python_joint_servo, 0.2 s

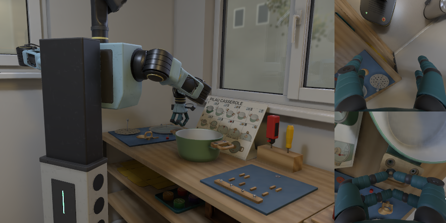R joints 63 20 -66 67 -118 92 47, 561 -124 118, 0 0 -100, -99 11 0, 8, tips 19 -11 109, 19 13 109, -19 10 106, -19 -2 105. L joints 135 80 -124 132 -78 93 158, 350 288 288, -1 0 -100, -30 95 0, 112, tips 19 66 131, 19 -66 131, -19 -66 131, -19 66 131. Torso joints 741. Base. Camera -799 -678 446, 89 42 -16, 42 -91 1
right.servo_j([1.107, 0.351, -1.153, 1.171, -2.067, 1.614, 0.825])
right.gripper.move(0.008)
right.move_thumb(0.019, -0.011, 0.109)
right.move_index(0.019, 0.013, 0.109)
right.move_middle(-0.019, 0.010, 0.106)
right.move_ring(-0.019, -0.002, 0.105)
left.servo_j([2.352, 1.394, -2.162, 2.303, -1.353, 1.624, 2.753])
left.gripper.move(0.112)
left.move_thumb(0.019, 0.066, 0.131)
left.move_index(0.019, -0.066, 0.131)
left.move_middle(-0.019, -0.066, 0.131)
left.move_ring(-0.019, 0.066, 0.131)
torso.move(0.741)
base.move(0.000, 0.000, 0.000)

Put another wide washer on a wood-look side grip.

right.servo_j([1.104, 0.357, -1.153, 1.172, -2.066, 1.611, 0.820])
right.gripper.move(0.000)
right.move_thumb(0.019, -0.006, 0.106)
right.move_index(0.019, 0.003, 0.101)
right.move_middle(-0.019, 0.007, 0.104)
right.move_ring(-0.019, 0.000, 0.104)
